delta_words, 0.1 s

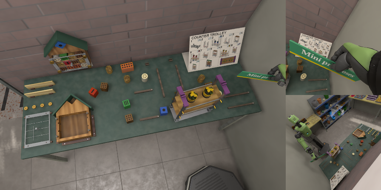R 655 889 472, -8 98 17, 22 -15 96, 0, tips 14 40 124, 23 53 125, 6 54 125, -10 37 60. Base. Camera 1381, -1 92 38, 100 1 0

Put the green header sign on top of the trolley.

R left 2 up 1 near 2 tipaway 0t507537479i496480490m499481489r500500500 B500500550
